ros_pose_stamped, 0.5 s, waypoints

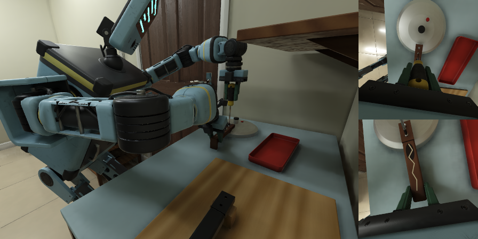R 538 66 43, 20 42 -88, 91 -42 0, 32. L 595 191 193, -1 0 -100, 86 -51 -1, 33. Base. Camera 540 -568 349, -23 91 -33, 97 24 -3
right_pose: {position: {x: 0.5376, y: 0.0665, z: 0.0426}, orientation: {x: -0.817, y: -0.524, z: -0.204, w: 0.129}}
right_gripper: {position: 0.0316}
left_pose: {position: {x: 0.5955, y: 0.1913, z: 0.1928}, orientation: {x: -0.869, y: -0.495, z: 0.004, w: 0.001}}
left_gripper: {position: 0.0328}
base: {forward: 0.0000, left: 0.0000, turn_left: 0.000}

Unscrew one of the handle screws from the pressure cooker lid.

right_pose: {position: {x: 0.5383, y: 0.0662, z: 0.0427}, orientation: {x: -0.816, y: -0.524, z: -0.205, w: 0.135}}
right_gripper: {position: 0.0000}
left_pose: {position: {x: 0.5957, y: 0.1914, z: 0.1996}, orientation: {x: -0.897, y: -0.442, z: 0.005, w: 0.005}}
left_gripper: {position: 0.0000}
base: {forward: -0.0004, left: 0.0003, turn_left: 0.000}
